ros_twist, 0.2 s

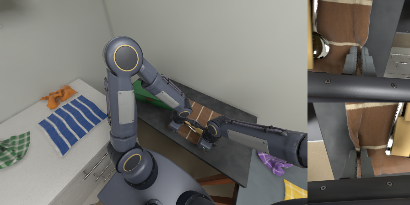R 335 -49 13, 0 0 -100, 100 0 0, 6. L 335 105 14, 0 0 -100, -100 0 0, 7. Base. Camera 32 44 629, 50 36 -79, 58 -81 0

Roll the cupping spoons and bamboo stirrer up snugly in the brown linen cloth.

right_twist: {linear: {x: 0.006, y: -0.003, z: 0.029}, angular: {x: 0.00, y: 0.00, z: 0.00}}
right_gripper: {position: 0.001}
left_twist: {linear: {x: 0.007, y: 0.001, z: 0.030}, angular: {x: 0.00, y: 0.00, z: 0.00}}
left_gripper: {position: 0.007}
cmd_vel: {linear: {x: 0.000, y: 0.000}, angular: {z: 0.00}}
